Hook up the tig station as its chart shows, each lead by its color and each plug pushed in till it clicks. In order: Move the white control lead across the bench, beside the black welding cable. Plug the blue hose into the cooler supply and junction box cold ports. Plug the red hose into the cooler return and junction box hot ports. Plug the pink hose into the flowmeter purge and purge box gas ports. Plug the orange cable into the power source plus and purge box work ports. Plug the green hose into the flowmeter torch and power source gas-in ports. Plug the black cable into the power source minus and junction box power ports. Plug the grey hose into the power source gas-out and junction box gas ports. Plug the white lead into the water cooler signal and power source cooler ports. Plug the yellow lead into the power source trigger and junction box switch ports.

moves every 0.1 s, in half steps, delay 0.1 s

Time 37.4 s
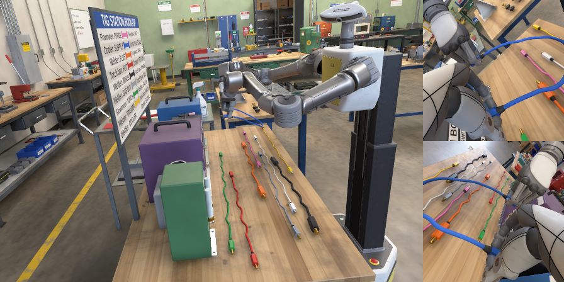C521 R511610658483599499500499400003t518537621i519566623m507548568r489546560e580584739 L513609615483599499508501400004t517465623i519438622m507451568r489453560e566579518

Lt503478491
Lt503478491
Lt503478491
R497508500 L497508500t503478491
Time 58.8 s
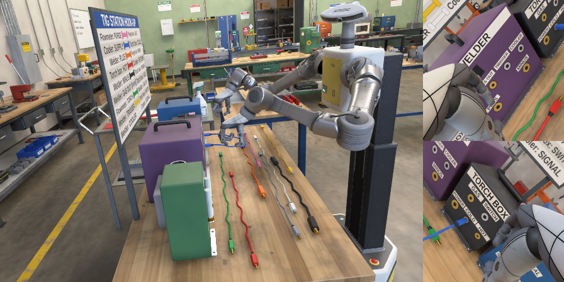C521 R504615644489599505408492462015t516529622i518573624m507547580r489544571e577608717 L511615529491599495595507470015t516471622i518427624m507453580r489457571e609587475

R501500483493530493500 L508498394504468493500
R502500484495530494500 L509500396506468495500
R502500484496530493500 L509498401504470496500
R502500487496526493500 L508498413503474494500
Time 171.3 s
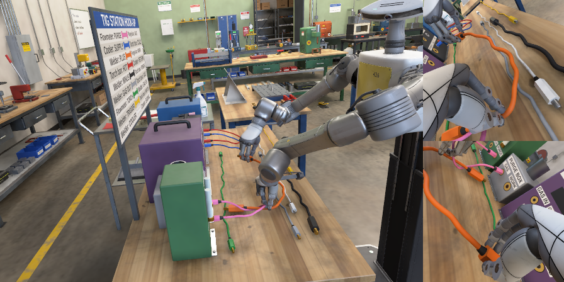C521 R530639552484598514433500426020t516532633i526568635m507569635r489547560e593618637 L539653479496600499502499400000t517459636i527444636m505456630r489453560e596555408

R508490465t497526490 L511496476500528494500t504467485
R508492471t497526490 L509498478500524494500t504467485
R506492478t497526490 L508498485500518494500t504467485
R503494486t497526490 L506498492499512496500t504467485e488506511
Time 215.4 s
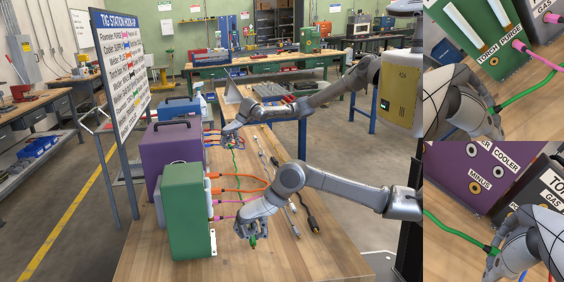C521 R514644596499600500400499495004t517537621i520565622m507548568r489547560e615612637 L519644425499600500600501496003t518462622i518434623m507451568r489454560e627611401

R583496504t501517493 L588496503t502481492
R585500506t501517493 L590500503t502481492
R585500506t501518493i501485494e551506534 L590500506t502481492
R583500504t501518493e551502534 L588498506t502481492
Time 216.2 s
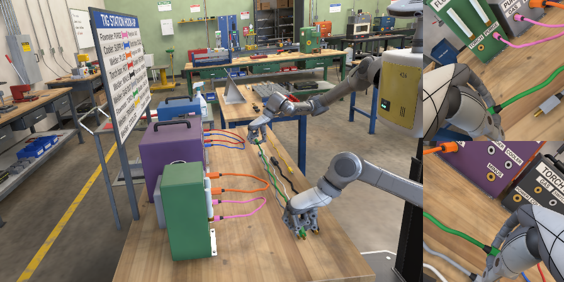C521 R548640596499600501400499491003t518537622i519565622m507548568r489547560e639614654 L555640427498600500600502492003t518462622i518434623m507451568r489454560e657612386

R505434487501474501500t502518492 L507434513497524500500t502481492
R488424481501468501500t502518492 L490422515499530501500t502481492
R481422474503464500500t502518492 L480420516497534503500t502481492
R483430467501462501500t501518492 L478430518497534503500t502481492
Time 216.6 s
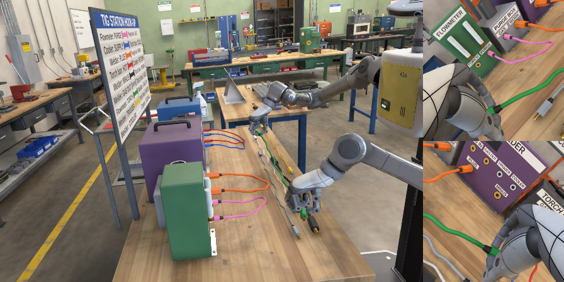C521 R546625592497600502405498468003t518537621i519565622m507548568r489547560e633604657 L553625431497600497596502471003t518462622i518434623m507451568r489454560e652602381

R487442460501462501500t501518492 L484442518497534503500t502481492
R492460453501464501500t501518492 L488458519498534504500t502481492
R496474446500464503500t501518492 L491472520498534504500t501481492
R498482442500464503500t501518492 L494482520498534504500t501481492
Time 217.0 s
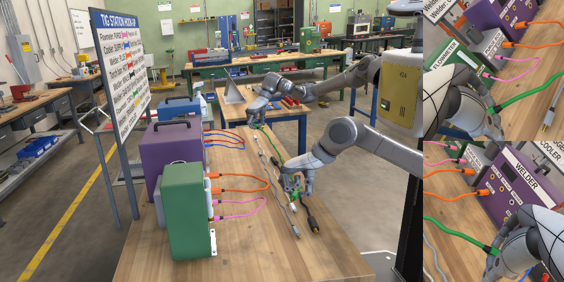C521 R544616584496600503416498446003t518537621i519565622m507548568r489547560e626598656 L550616434494600496587504451003t518462622i518434623m507451568r489454560e647595380

R496482440501464504500t501518492 L494484520498534504500t501481492
R496484440503462503500t501518492 L494486520497534503500t501481492
R498486442501462501500t501518492 L492484518496534504500t501481492
R498484442500464503500t501518492 L494484520498534504500t501481492
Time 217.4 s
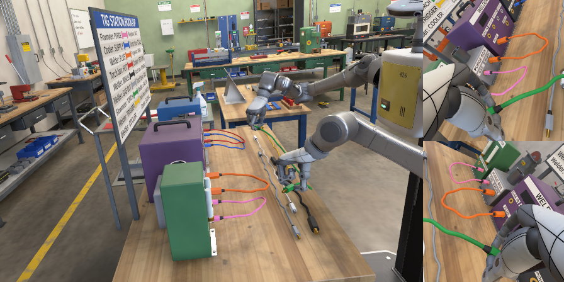C521 R542613569492600504437498423003t518537621i519565622m507548568r489547560e615595649 L548613439489599495569504428003t518462622i518434623m507451568r489454560e642591381

R498484442500464503500t501518492 L494484520498534504500t501481492
R498484442501464501500t501518492 L494482520497532503500t501481492
R498484442501464501500t501518492 L492484521497532503500t501481492
R498484442501464504500t501518492 L494484522497534503500t501481492
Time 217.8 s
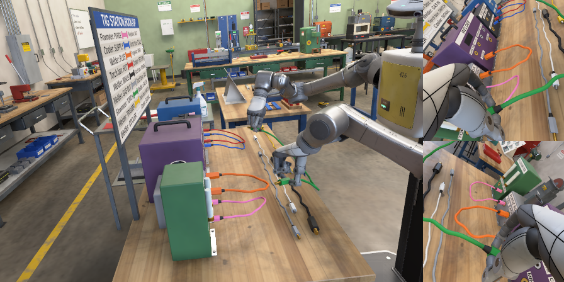C521 R541610556490599503460498408003t518537621i519565622m507548568r489547560e606592642 L546610443486599496548504413003t518462622i518434623m507451568r489454560e636588383

R499486443501464504500t501518492 L494484520496534504500t501481492
R499484443500464503500t501518492 L494484520497534506500t501481492
R499484443501466501500t501518492 L494484520497532503500t501481492
R499486449501470501500t501518492 L495486518497528503500t501481492
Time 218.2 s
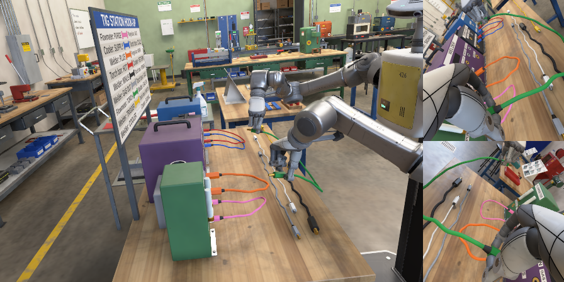C521 R540607543487599501486499401003t518537621i519565622m507548568r489547560e597589632 L544607447482598498525502403003t518462622i518434623m507451568r489454560e629586386

R499488458501474501500t501518492 L495488515497524503500t501481492
R500490470500480503500t501518492 L498490513499518501500t501481492
R502492482500486503500t501518492 L500492508500512500500t501481492
Rt501518492 L503494506500506500500t501481492
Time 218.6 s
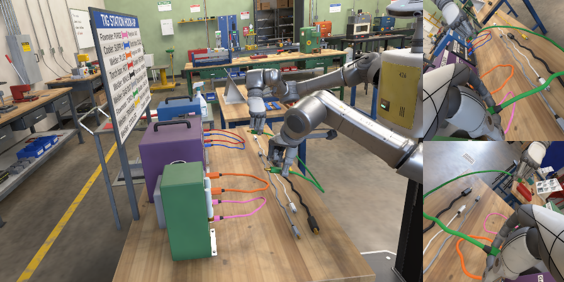C521 R539606536486599500502500400003t518537621i519565622m507548568r489547560e592587626 L542606450480598499511501401003t518462622i518434623m507451568r489454560e625585388

Rt501518492 Lt501481492
Rt501518492 Lt501481492
Rt501518492 L501498501t501481492
R501498501t500518492 Lt501481492
Rt500518492 Lt501481492
Rt500518492 Lt501481492 B503502500
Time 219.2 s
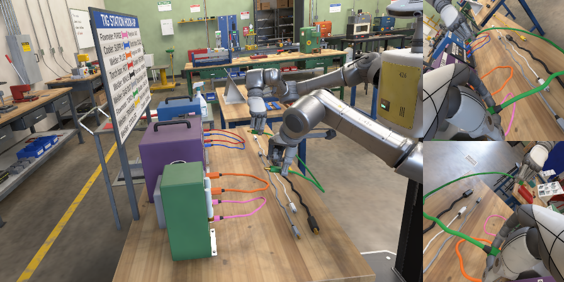C521 R539605536485599500502500400003t518537621i519565622m507548568r489547560e592587626 L542605450480598500510502400003t518462622i518434623m507451568r489454560e625585388

Rt500518492 Lt501481492 B512506501
Rt500518492 Lt501481492 B523511501
Rt500518492 Lt501481492 B532515501
Rt500518492 Lt501481492 B537517501
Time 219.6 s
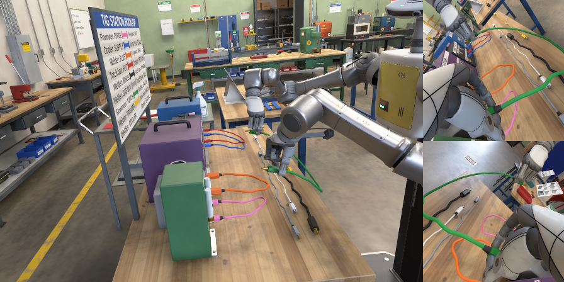C521 R535605533485599499503500400003t518537621i519565622m507548568r489547560e587587623 L539604448480598499510501401003t518462622i518434623m507451568r489454560e620585386

Rt500518492 Lt501481492 B537516501
Rt500518492 Lt501481492 B531514501
R511492506500500500500t500518492 Lt501481492 B520509501
Rt500518492 Lt501481492
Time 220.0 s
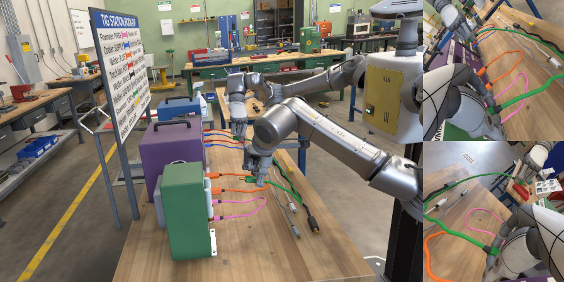C521 R517606523486599500503500400003t518537621i519565622m507548568r489547560e570587614 L521606438481598500510502401003t518462622i518434623m507451568r489454560e605585377

Rt500518492 Lt501481492
Rt500518492 L507494507499500501500t501481492
Rt500518492 Lt501481492
Rt500518492 Lt501481492
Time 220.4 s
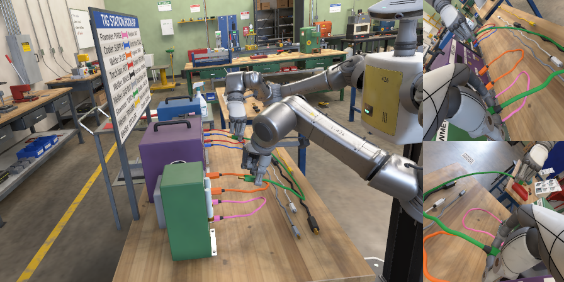C521 R518605524485599500503500400003t518537621i519565622m507548568r489547560e570587614 L522605438480598499510501401003t518462622i518434623m507451568r489454560e604585377

Rt500518492 Lt501481492
Rt500518492 Lt501481492
Rt500518492 Lt501481492
Rt500518492 Lt501481492
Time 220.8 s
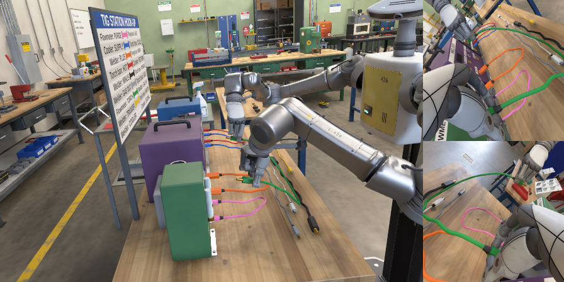C521 R517606523486599500503500400003t518537621i519565622m507548568r489547560e569587614 L521606438480598499510501401003t518462622i518434623m507451568r489454560e604585377

Rt500518492 Lt501481492
Rt500518492 Lt501481492
R500500500t500518492 L499502501t501481492
R496504501t500518492 L496512501t501481492
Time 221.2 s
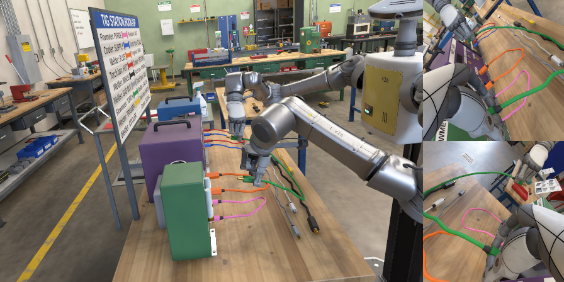C521 R517605524486599500503500400003t518537621i519565622m507548568r489547560e570587614 L521605438480598499510501401003t518462622i518434623m507451568r489454560e604585377

R491512503t499518492 L493526501t501481492
R483522502t499518492 L484546501t501481492
R474530502t499518492 L475566499t501481492
R466540502t499518492 L467584500t501481492
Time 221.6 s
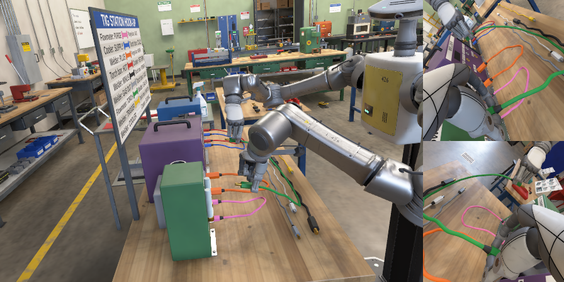C521 R514609524486599500503500400003t518537621i519565622m507548568r489547560e569588612 L518614438480598499510501401003t518462622i518434623m507451568r489454560e603590379

R462544503t499518492 L463592499t501481492
R462544503t499518492 L465592500t501481492
R467544500t499518492 L467582500499502501500t501481492
R473544501t499518492 L473572501t501481492
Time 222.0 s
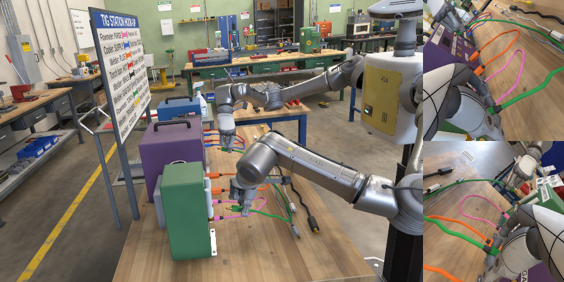C521 R505619524487599500503500400003t518537621i519565622m507548568r489547560e568591608 L510634437481598500510501401003t518462622i518434623m507451568r489454560e600598386

R474542502499500501500t499518492 L476562501t501481492
R480538502t499518492 L482548501t501481492
R487532501t499518492 L486534500t501481492
R493522501t499518492 L491520503t501481492
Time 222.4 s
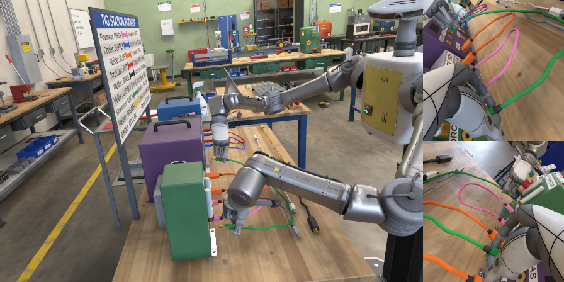C521 R500628524487599499503500400003t518537621i519565622m507548568r489547560e568594605 L505646437481598499509501400003t518462622i518434623m507451568r489454560e598602390

R497512500t499518492 L496510501t501481492
Rt499518492 Lt501481492
R501500501t499518492 Lt501481492
R503498503t499518492 Lt501481492
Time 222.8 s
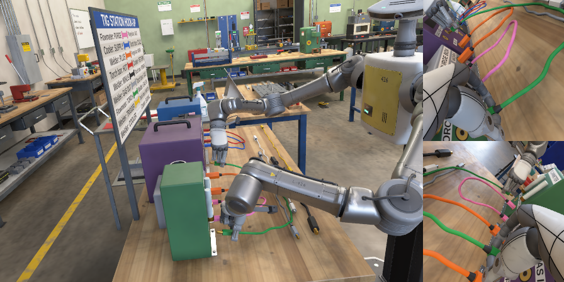C521 R498631524486599499503500400003t518537621i519565622m507548568r489547560e568595604 L503649437480598499509501400003t518462622i518434623m507451568r489454560e597603392

Rt499518492 Lt501481492
Rt499518492 Lt501481492
R500498500t499518492 L500498500t501481492
R493498498500498500500t499518492 L494498500500502500500t501481492
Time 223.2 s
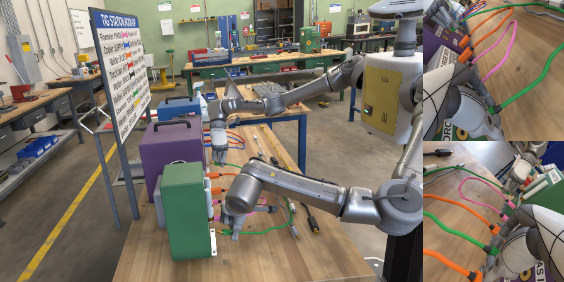C521 R498631524486599499503500400003t518537621i519565622m507548568r489547560e568595604 L503649437480598499509501400003t518462622i518434623m507451568r489454560e597603392

R487498498t499518492 L487498501499504499500t501481492
R483498499t499518492 L484498501499504499500t501481492
R482496501t499518492 L484496501t501481492i503517493
R484496501t499518492 L486496500500502500500t501481492
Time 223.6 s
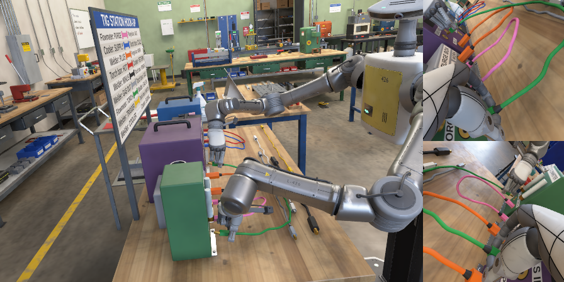C521 R496632523486599499504500400003t518537621i519565622m507548568r489547560e567594601 L500649437481598499507501400003t518462622i518434623m507451568r489454560e594602394

R490496501t498518492 L489496500t501481491
R494494500t498518492 L493492501t501481491i503517492
R497490500t498518492 L496488501499500501500t501481491
R499486501t498518492 L499486501t500481492
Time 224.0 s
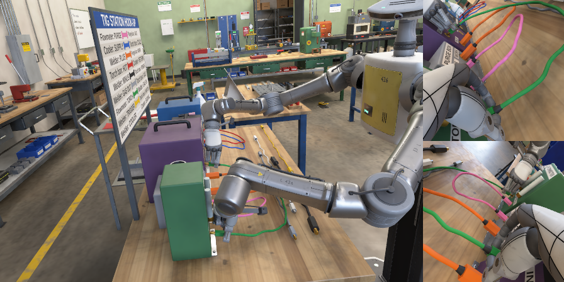C521 R492631523486599499504500400003t518537621i519565622m507548568r489547560e565593599 L497648437481598500506501400003t518462622i518434623m507451568r489454560e591600397

R499486501501498501500t498518492 L499486501498500504500t500481492
R499490501501498504500t498518492 L499490501498500507500t500481492
R497494500500500506500t498518492 L499494501501500507500t500481492
Rt498518492i503484493 L499494501t500481492
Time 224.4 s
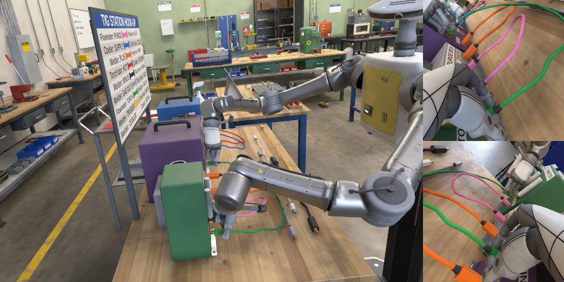C521 R492629523485599500505500400003t518537621i519565622m507548568r489547560e565592599 L497647437479598499506500400003t518462622i518434623m507451568r489454560e591600396

Rt498518492 Lt500482492
Rt498518492 Lt500482492
Rt498518492 L499494501t500482492
Rt498518492 L499494501498498504500t500482492
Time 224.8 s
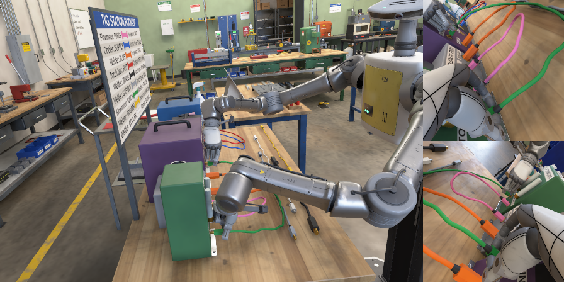C521 R491629523484599499505500400003t518537621i519565623m507548568r489547560e565592599 L497647437477597499506501400003t518462622i518434623m507451568r489454560e592600396

R497496503498500504500t498518493 L496494501500498511500t500482492
R496496501500500508500t498518493 L496494501501498518500t500482492
R493496501501500510500t498518492 L494496503499498525500t500482492
R493496501500498511500t498518492 L493496501501496527500t500482492
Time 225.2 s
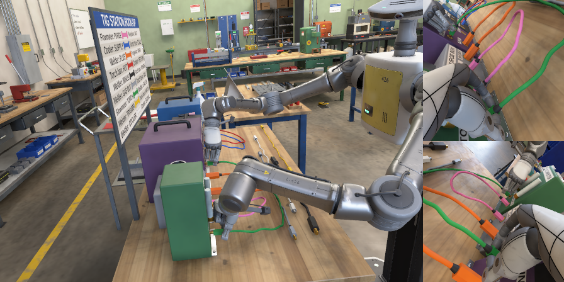C521 R491629523480598500505500400003t518537621i519565623m507548568r489547560e566592600 L496647437468595499507501400003t518462622i518434623m507451568r489454560e596603393

R493498501498498510500t498518492 L493496501501496524500t500481492
R496496501498498507500t498518492 L496496501501498518500t500481492
Rt498518492 L497494503500500511500t500481492
Rt498518492 Lt500481492
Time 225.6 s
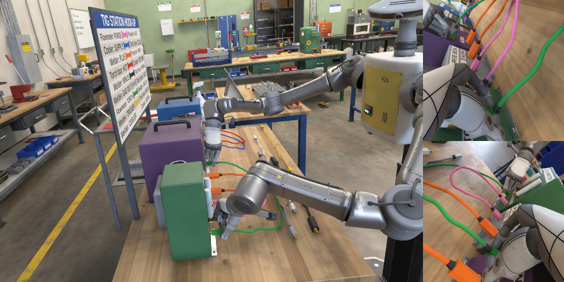C521 R490629523476597499506500400003t518537621i519565623m507548568r489547560e566593600 L494647437455590498509502400003t518462622i518434623m507451568r489454560e600607391

Rt498518492 Lt500481492
Rt498518492 Lt500481492
R499496501t498511496i501490496 Lt500488496i502510496
Rt499502499i500498499 L499496501t500498499i500502499
R501496501t500499500i501500500 L501496501500500500500t500501500i500499500
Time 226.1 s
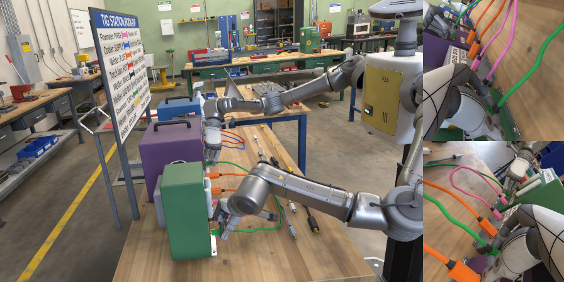C521 R490629523475597499506500400003t518537621i519565623m507548568r489547560e566593600 L494647437454589498509502400003t518462622i518434623m507451568r489454560e601607391

R506498503i500501500 L504500502
R511500503t500499500 L508500503500502497500t500501500
R518500502i500501500 L516500502497504494500i500499500
R523500501500502500500t500504499i500495498m500499512r500496511 L520500503499504493500t501495499i501504499m500502512r500503511
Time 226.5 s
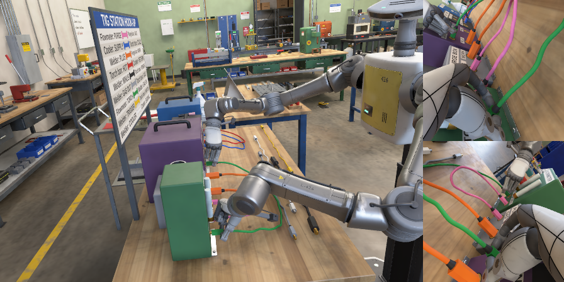C521 R491629523475597499506500400007t517535622i518567623m507548568r489547560e567594602 L495647437455589498508502400006t517465622i518433623m507451568r489454560e601607391

R521502502t501512497i502488495m500499509r500497508 L518500505499504493500t501487496i502512495m500502509r500502508
R516500502499502501500t501516495i503485493m500500503r500499502 L514498503499504496500t502481493i503517492m500500503r500500502
R508500500t500509497i501493497m500500497 L507498502t501484493i502514493m500500497r500500497
Rt500509497i501491497m500500497r500500497 Lt501484494i502514494m500500497r500500497
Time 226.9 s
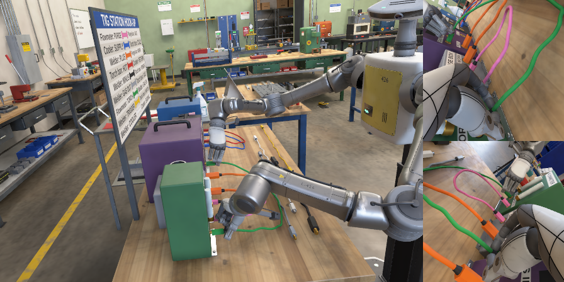C521 R494630523474597499504500400000t518540621i520561621m507547575r489544566e569596604 L498648437459591498505500400000t518458621i519438621m507453575r489455566e601606390

Rt500509497m500500497r500501497 L504496502499500499500t501484493i503515493m500500497r500499497
R504496502t500507498i501494498m500500497 Lt501483493m500500497r500499497
Rt501510497i502492497m500500497r500501497 Lt502483493i503515492m500500497r500499497
Rt501510497m500500497 Lt502483493m500499497
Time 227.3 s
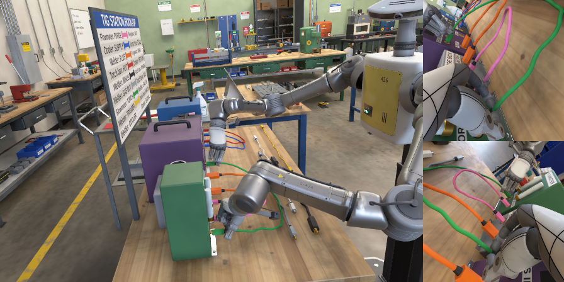C521 R494630523474597499504500400000t518539622i519561622m507547571r489545563e569596604 L498648437460591498505500400000t518458621i521438622m507453571r489455562e601606390

Rt501508498i501493498m500501497r500501498 Lt502483493i501516492r500499498
Rt501510496i501491496 Lt502483493m500499498
Rt501512495i501489494 Lt502483493m500499499
Rt501515494i502487493 Lt501486494i502513494
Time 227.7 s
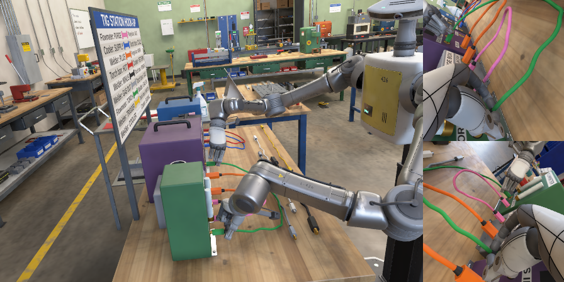C521 R494629523474597499504500400000t518540622i520561623m507548568r489546560e569596604 L498648437460591498505500400000t518458622i519439622m507452568r489454560e601606390

Rt502519492i503483491 Lt501489496i502509496
R501496501t501514494i502487494 L500496500t501488495i502510495
R500494500t501514495 L496496501t501488495i502511495
R496492498t502517493i503485492 L492498500t501487495i502512494
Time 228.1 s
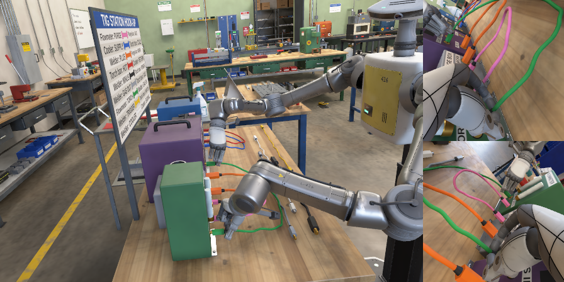C521 R494630523475597499504500400000t518540622i519560623m507548568r489546560e569596604 L498648437460592498505500400000t518458622i519438623m507451568r489454560e601606390

R492494500t502515494i503487493 L487498498t502483493i503515492
R484498501t502518492i503484491 L483500499t502481492i503517491
R480500499t502521490i503482489 L479500501t502478490i502520489
R480498499t502524488i502479487 L477500502t503476489i501522487
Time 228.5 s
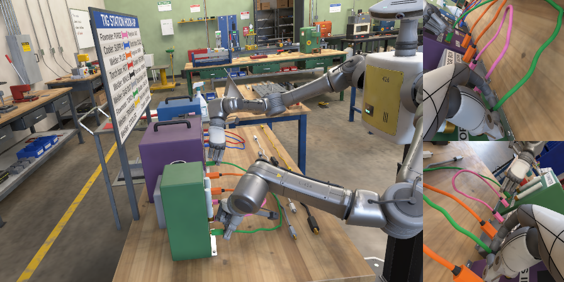C521 R493629523475597499504500400000t518540622i522560623m507548568r489546560e568595602 L497648437460592498505500400000t518458621i522439622m507451568r489454560e599605392

R479496498t503526487i502477485 L477498502t503474487i503524485
Rt504529485i504475483 L482498501t503473487
R487496498t503529485 Lt503473488
R486494500t504529485i505476484 L486496500t503473488
